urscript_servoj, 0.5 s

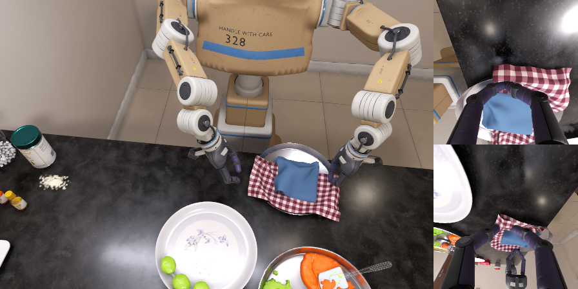R joints 104 -6 -121 34 -49 50 -27, 554 -17 81, 6 48 -87, -100 4 -4, 21, tips 0 -19 146, 0 18 147. L joints 109 22 -124 62 -67 32 -47, 505 274 29, 0 -14 -99, 100 0 0, 0, tips 0 5 143, 0 -5 145. Torso joints 487. Camera 1024 -19 867, -58 -7 -81, -11 99 0
servoj([1.8099, -0.1103, -2.1139, 0.5922, -0.8530, 0.8691, -0.4675]) # right
rq_move(213) # right
set_thumb([0.000, -0.019, 0.146]) # right
set_index([0.000, 0.018, 0.147]) # right
servoj([1.8942, 0.3846, -2.1605, 1.0888, -1.1669, 0.5671, -0.8249]) # left
rq_move(255) # left
set_thumb([0.000, 0.005, 0.143]) # left
set_index([0.000, -0.005, 0.145]) # left
set_torso([0.487])

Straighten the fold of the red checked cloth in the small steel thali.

servoj([1.8237, -0.2000, -2.2306, 0.4724, -0.8644, 0.9963, -0.3709]) # right
rq_move(214) # right
set_index([0.000, 0.019, 0.147]) # right
set_thumb([0.000, -0.016, 0.131]) # left
set_index([0.000, 0.027, 0.123]) # left
